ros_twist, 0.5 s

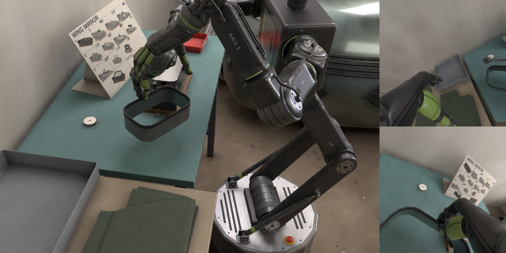R 532 66 979, -3 1 -100, 64 -77 -3, 0, tips 15 39 124, 24 51 125, 6 51 125, -10 42 56, -22 42 51. L 459 383 1272, 0 0 -100, -100 0 0, 96, tips 15 12 123, 21 -106 124, 4 -106 125, -13 -107 122, -28 -104 102. Base. Camera 467 1227 1791, -7 -77 -63, -100 8 1

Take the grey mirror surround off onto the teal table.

right_twist: {linear: {x: -0.001, y: 0.000, z: -0.130}, angular: {x: 0.00, y: 0.00, z: 0.00}}
right_gripper: {position: 0.000}
right_thumb: {thumb_x: 0.000, thumb_y: 0.000, thumb_z: 0.000}
right_index: {index_x: 0.000, index_y: 0.000, index_z: 0.000}
right_middle: {middle_x: 0.000, middle_y: 0.000, middle_z: 0.000}
right_ring: {ring_x: 0.000, ring_y: 0.000, ring_z: 0.000}
right_little: {little_x: 0.000, little_y: 0.000, little_z: 0.000}
left_twist: {linear: {x: 0.000, y: 0.000, z: 0.000}, angular: {x: 0.00, y: 0.00, z: 0.00}}
left_gripper: {position: 0.096}
left_thumb: {thumb_x: 0.000, thumb_y: 0.000, thumb_z: 0.000}
left_index: {index_x: 0.000, index_y: 0.000, index_z: 0.000}
left_middle: {middle_x: 0.000, middle_y: 0.000, middle_z: 0.000}
left_ring: {ring_x: 0.000, ring_y: 0.000, ring_z: 0.000}
left_little: {little_x: 0.000, little_y: 0.000, little_z: 0.000}
cmd_vel: {linear: {x: 0.000, y: 0.000}, angular: {z: 0.000}}
